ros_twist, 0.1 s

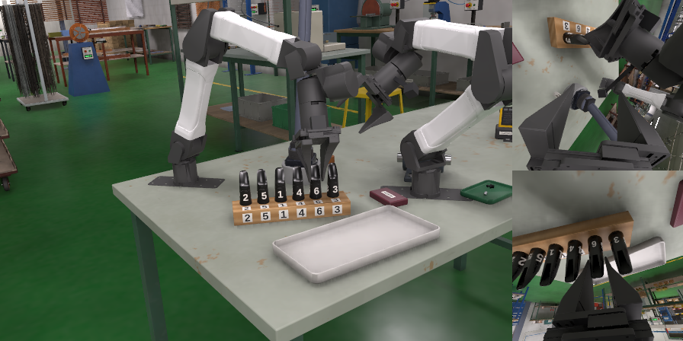R 198 74 82, 38 14 -91, -36 93 -1, 25. L 94 140 187, 32 -72 -61, 13 -60 79, 75. Camera 1154 256 436, -90 -29 -33, -29 95 -7

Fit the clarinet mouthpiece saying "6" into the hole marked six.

right_twist: {linear: {x: 0.000, y: 0.000, z: 0.096}, angular: {x: 0.00, y: 0.00, z: 0.00}}
right_gripper: {position: 0.025}
left_twist: {linear: {x: 0.000, y: 0.000, z: 0.000}, angular: {x: 0.00, y: 0.00, z: 0.00}}
left_gripper: {position: 0.075}
